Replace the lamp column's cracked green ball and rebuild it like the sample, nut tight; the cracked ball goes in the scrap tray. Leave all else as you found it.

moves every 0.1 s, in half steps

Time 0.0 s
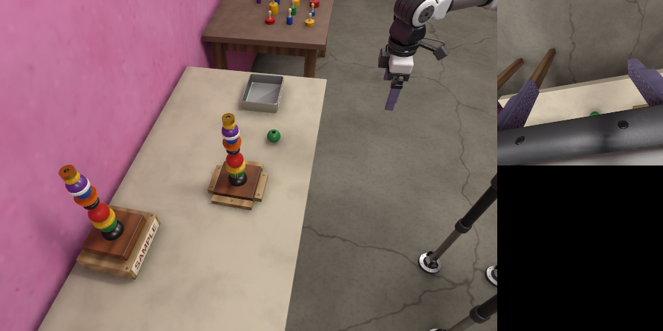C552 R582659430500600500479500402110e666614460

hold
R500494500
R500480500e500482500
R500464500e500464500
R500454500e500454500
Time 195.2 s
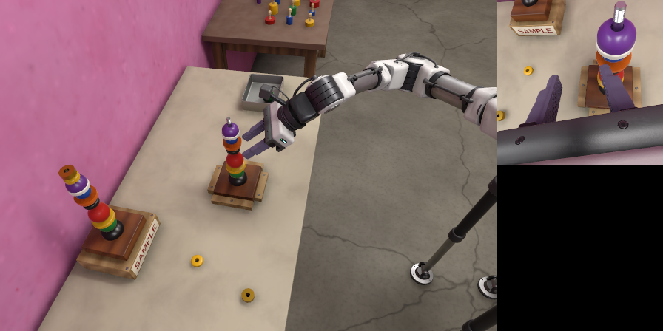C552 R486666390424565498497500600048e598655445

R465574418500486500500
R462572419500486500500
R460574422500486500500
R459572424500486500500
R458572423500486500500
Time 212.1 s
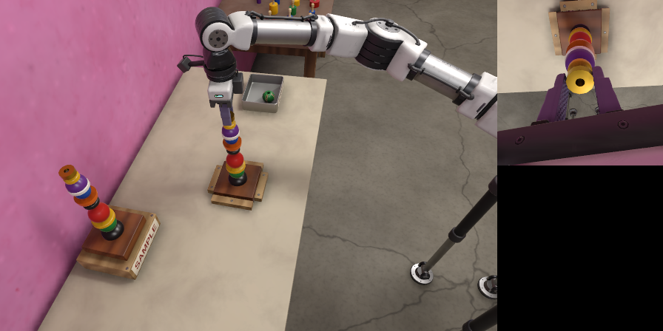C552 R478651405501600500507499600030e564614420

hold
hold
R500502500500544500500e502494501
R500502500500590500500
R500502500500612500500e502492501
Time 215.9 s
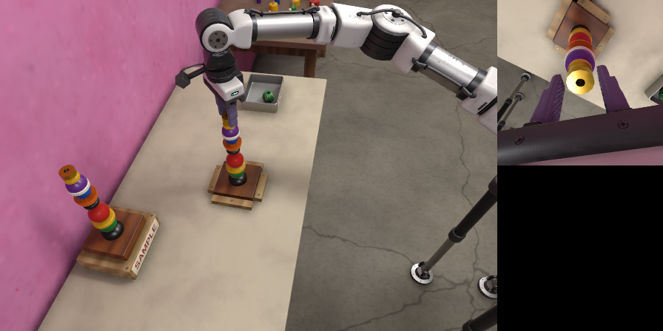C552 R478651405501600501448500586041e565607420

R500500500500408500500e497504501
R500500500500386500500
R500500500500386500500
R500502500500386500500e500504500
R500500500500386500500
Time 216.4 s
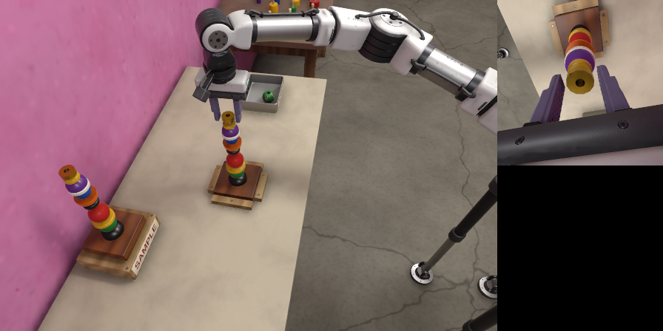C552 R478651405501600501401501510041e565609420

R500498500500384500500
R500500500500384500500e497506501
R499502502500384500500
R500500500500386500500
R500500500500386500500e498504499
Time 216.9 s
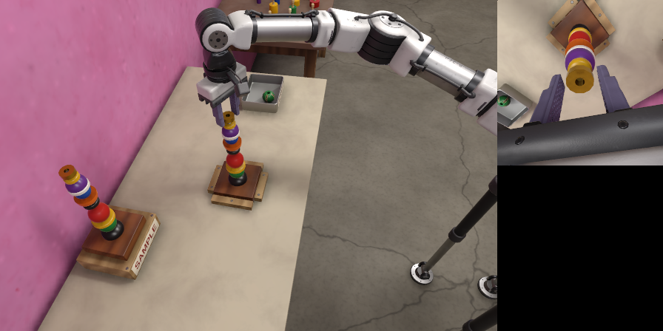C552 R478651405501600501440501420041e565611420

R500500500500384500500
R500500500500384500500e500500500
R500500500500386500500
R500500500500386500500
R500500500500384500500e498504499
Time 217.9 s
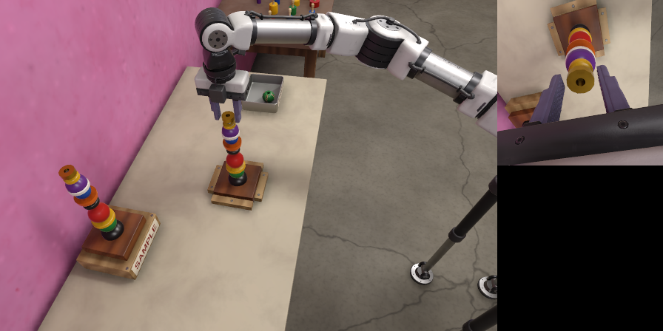C552 R478651405501600500599499484041e564613420

R500500500500386500500e498502499
R500500500500386500500
R500500500499384502500e501500503
R500500500499384502500
R500500500500386500500e503496499
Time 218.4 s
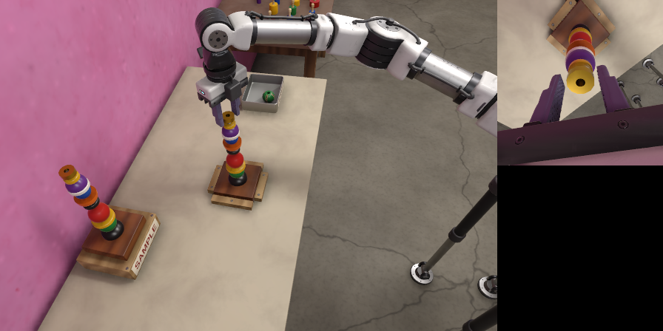C552 R478651405501600500564499577041e564614420

R500500500500386500500
R500500500500392500500
R500500500500430500500
R500500500500472500500
hold
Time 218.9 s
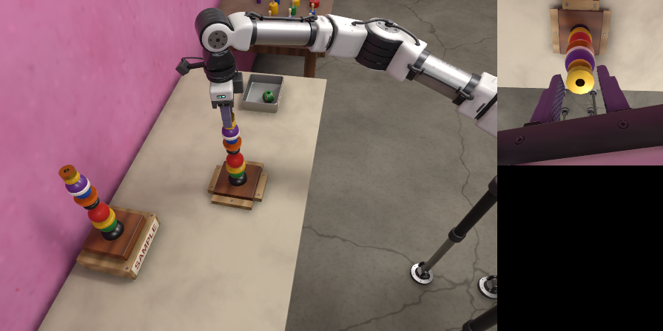C552 R478651405501600501498499600041e564614420

R500500500500500500460
hold
hold
hold
hold
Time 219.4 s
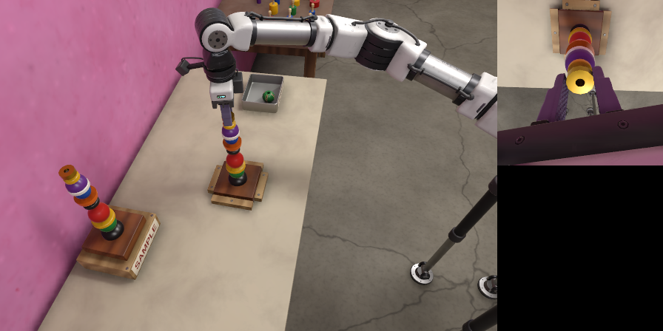C552 R478651405501600501498499600030e564614420

hold
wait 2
R500500500500546500500e502494501
R500500500500592500500
R500500500500614500500
R500500500500614500500e502496501
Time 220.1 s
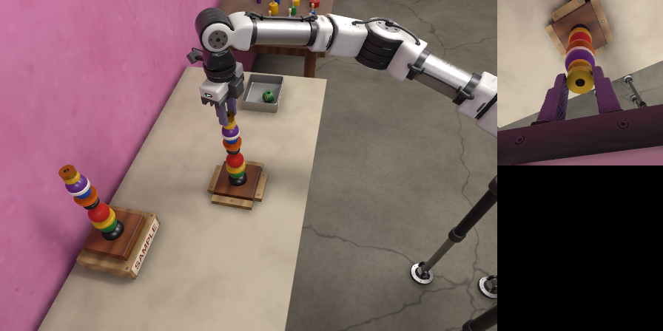C552 R478651405501600500556499583030e564614420

R500500500500616500500
R500500500500616500500
R500500500500616500500e502494501
R500500500500614500500
R500500500501614498500
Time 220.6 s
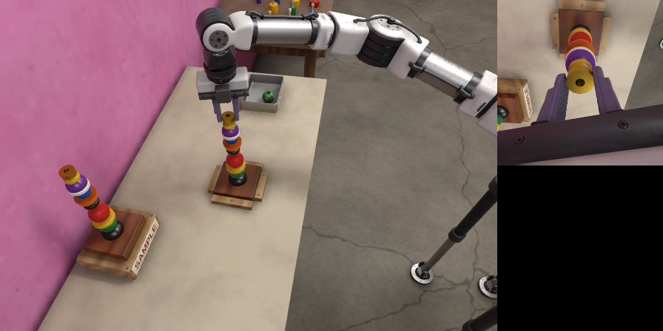C552 R478651405501600500600499495030e564613420

R498500499501616498500e500494496
R498500499500616500500
R500500500500616500500
R500500500500616500500e500496500
R498500499500616500500
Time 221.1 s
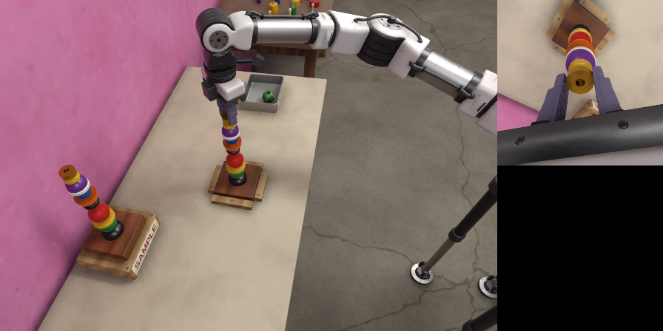C552 R478651405501600501547500412030e564612420

R498500499500614500500e499492497
R498500499500614500500
R498500499500616500500
R498500499500616500500e501494498
R498500499500616500500
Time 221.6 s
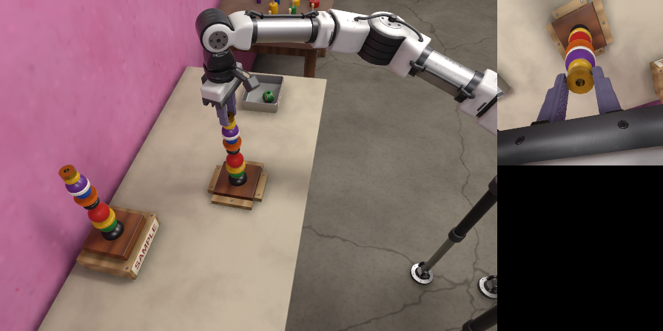C552 R478651405501600501448501414030e565611420

R500500500500614500500
R500500500500614500500e500496500
R500500500500616500500
R498500499500616500500e502488496
R498500499500616500500
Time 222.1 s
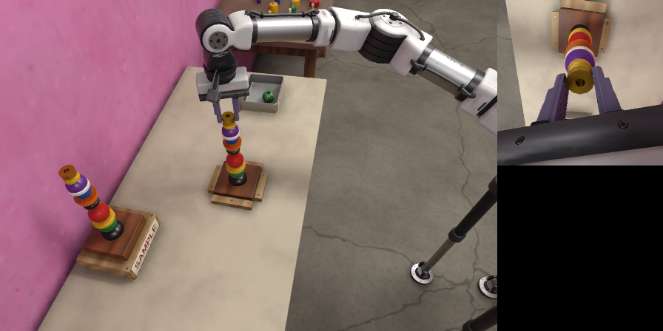C552 R478651405501600501400501500030e565610420

R500500500500616500500
R500500500500614500500e500494500
R500500500500614500500
R500500500500608500511e501490498
R500500500500570500500
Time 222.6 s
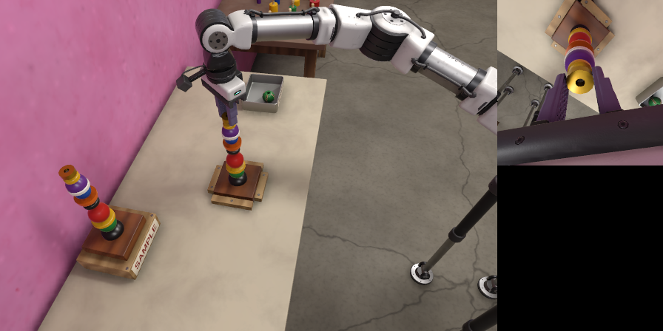C552 R478651405501600501444500583030e565608420

R500500500500528500500
hold
hold
hold
R500500500500454500500
R500500500500408500500e500502500
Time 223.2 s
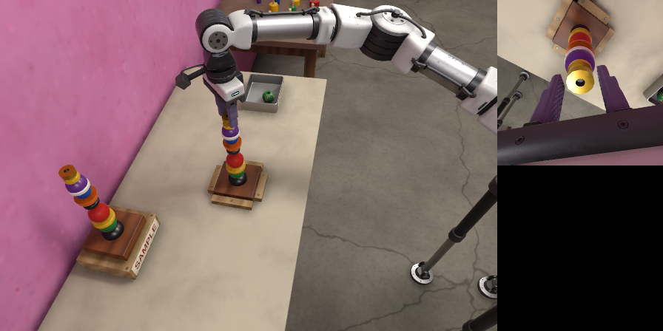C552 R478651405501600501440500580041e565608420

R500500500500386500500
R500500500500386500500
R500500500498386499500e496510500
R500502500500386500500
R500500500500384500500e500502500
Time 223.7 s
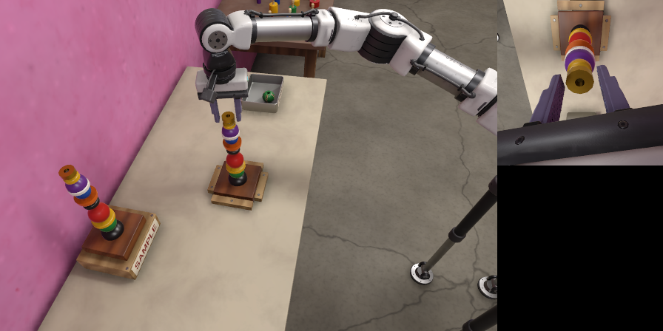C552 R478651405501600501400501490041e565610420

R500500500500384500500
R500498500500384500500
R500500500500386500500e500504500
R500500500500386500500
R500500500500386500500e500502500
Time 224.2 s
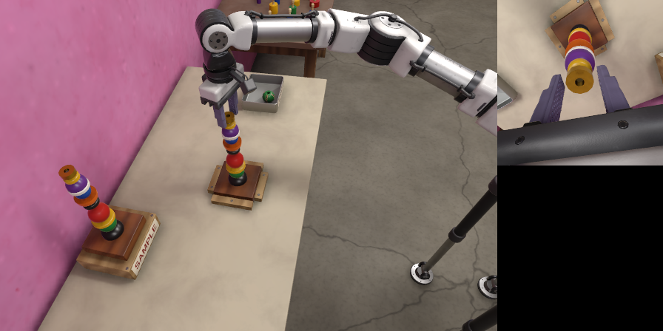C552 R478651405501600501457501410041e565611420

R500502500500384500500
R500500500500384500500e500502500
R500500500500384500500
R500498500500386500500e498500499
R500500500500386500500
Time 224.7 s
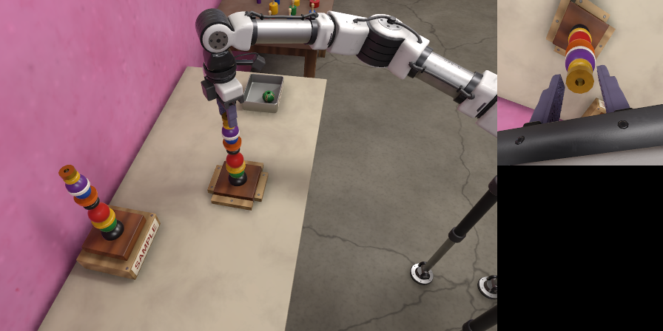C552 R478651405501600501555500417041e564612420

R500500500500386500500
R500502500500384500500e500502500
R500500500500384500500
R500498500500384500500
R500500500500386500500e500502500
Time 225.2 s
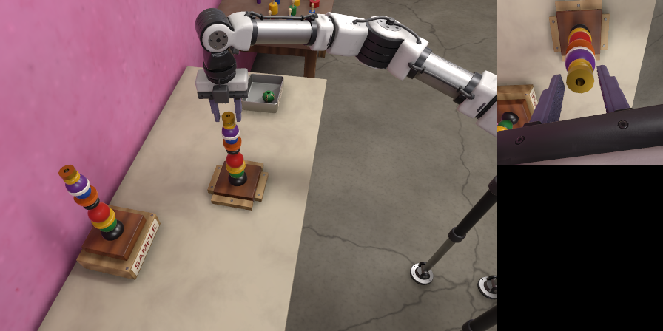C552 R478651405501600501600499505041e564613420

R500502500500386500500
R500500500500386500500e502500501
R500500500500384500500
R500500500499384502500e499498502
R500500500500384500500
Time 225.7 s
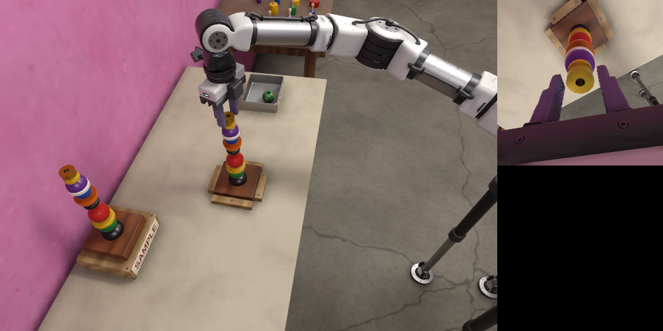C552 R478651405501600501548499588041e564614420

R499500502500392500500
R500500500500432500500
R500500500500474500500
hold
R500500500500500500460
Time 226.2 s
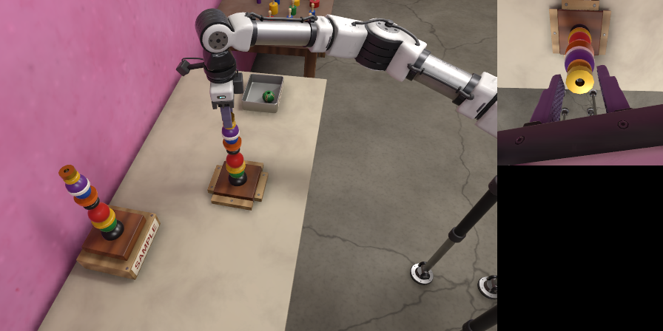C552 R478651405501600501498499600041e564615420

hold
hold
hold
hold
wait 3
R500500500500546500500e500496500
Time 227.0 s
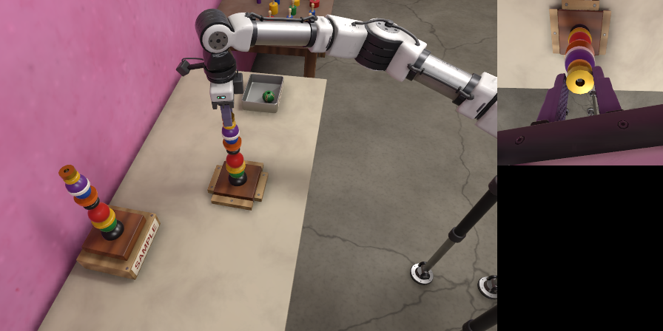C552 R478651405501600501498499600030e564615420

R500500500500592500500
R500500500500612500500e500496500
R500500500500614500500
R500500500500614500500e500494500
R500500500500616500500
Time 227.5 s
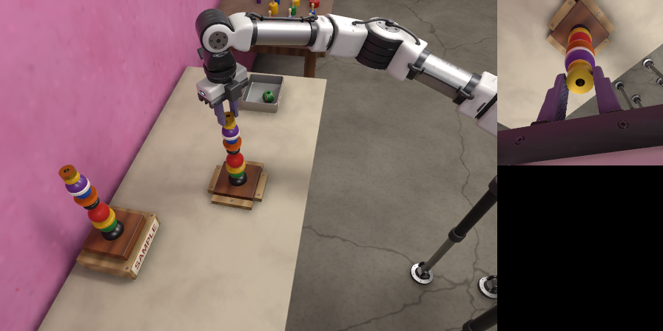C552 R478651405501600501579499562030e564614420

R500500500500616500500e502496501
R500500500500614500500
R500500500500614500500e500494500
R500500500500616500500
R500500500500616500500e500494500
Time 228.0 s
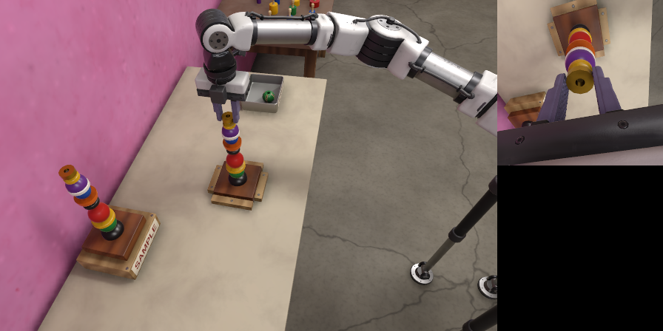C552 R478651405501600500593500465030e564613420

R500500500500614500500
R500500500500614500500e498496499
R500500500500616500500
R500500500500616500500e499490497
R500500500500614500500
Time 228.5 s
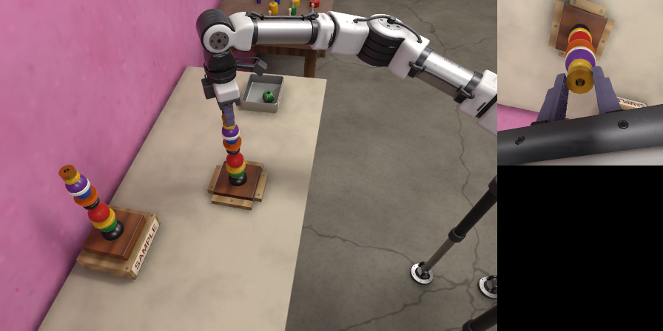C552 R478651405501600501518500402030e565612420

R500500500500614500500
R500500500498616499500e498494499
R500500500500616500500
R500500500500616500500
R498500499500614500500e499494497
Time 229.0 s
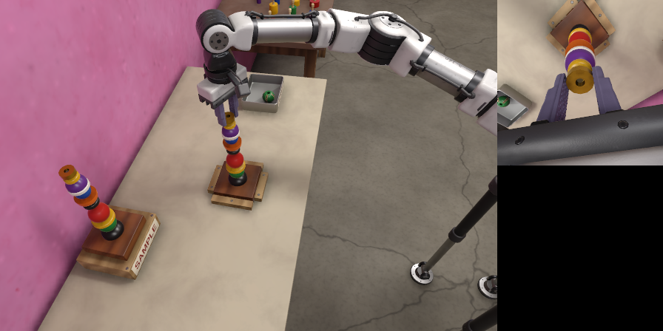C552 R478652405501600501425501434030e565611420

R498500499500614500500
R500500500500616500500
R500500500500616500500e503490499
R500500500500614500500
R500500500500614500500
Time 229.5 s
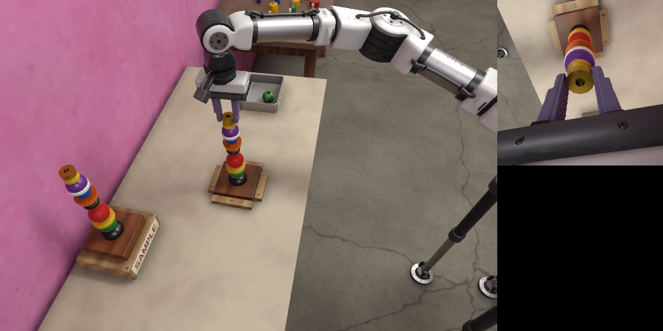C552 R478652405501600501404500530030e565609420

R500500500498616499500e498496499
R500500500500608500511
R500500500500570500500
hold
hold
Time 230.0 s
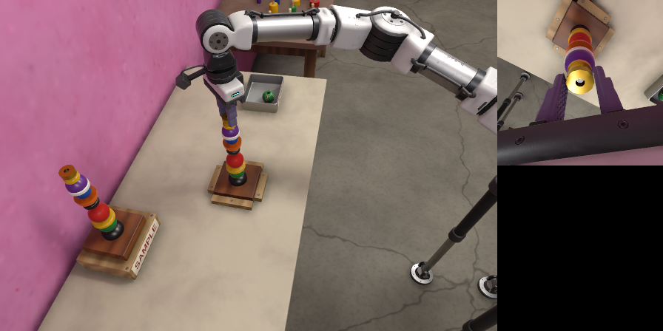C552 R478652405501600501448500585040e565609420

hold
hold
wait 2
R500500500500456500500e498500499
R500500500500410500500
R500500500500386500500e498502499
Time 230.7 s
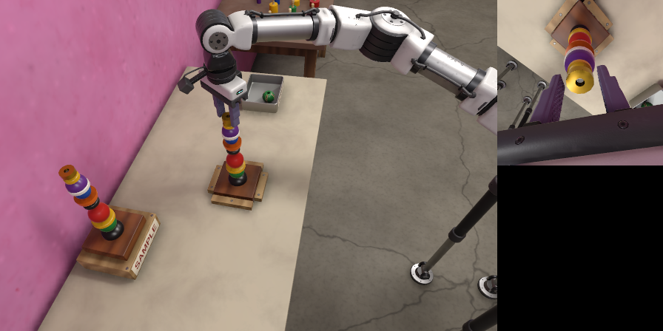C552 R478652405501600501425500566041e565609420

R500500500500384500500
R500498500500386500500
R500500500500386500500e500502500
R500500500500384500500
R500500500500384500500
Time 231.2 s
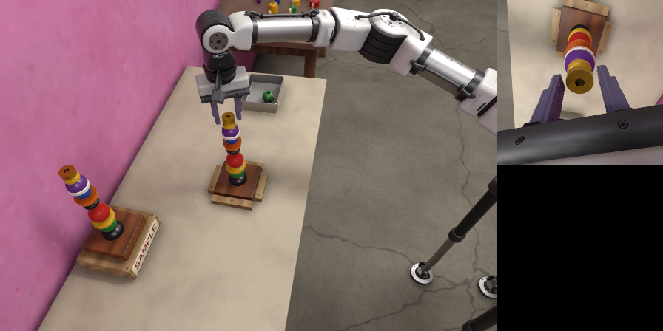C552 R478652405501600501405501469041e565610420

R500500500500386500500e497508501
R500500500500386500500
R500500500500384500500e498502499
R500502500500384500500
R500500500500386500500e498500499
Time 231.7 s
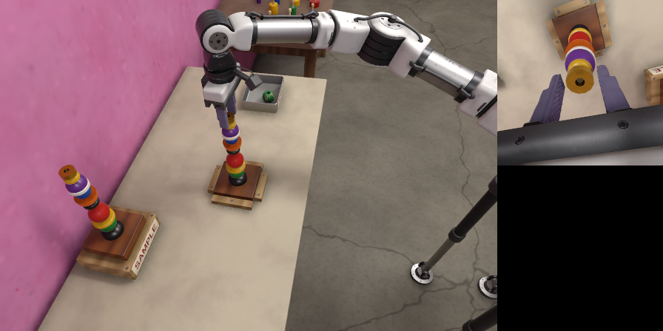C552 R478652405501600501478501403041e565612420

R500500500500386500500
R500498500500384500500
R500500500500384500500e498502499
R500500500500386500500
R500500500500386500500
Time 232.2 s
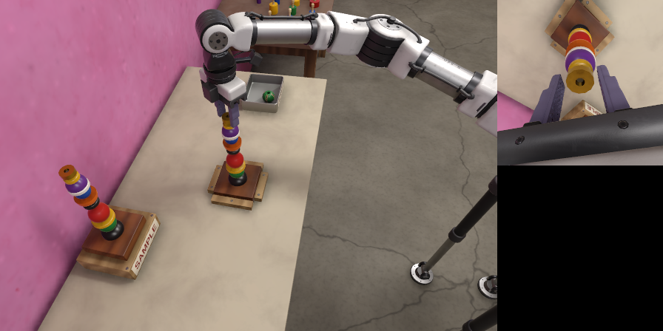C552 R478652405501600501572500430041e564613420

R500500500500384500500e500502500
R500502500500384500500
R500500500500386500500
R500500500500386500500e500502500
R500500500500384500500
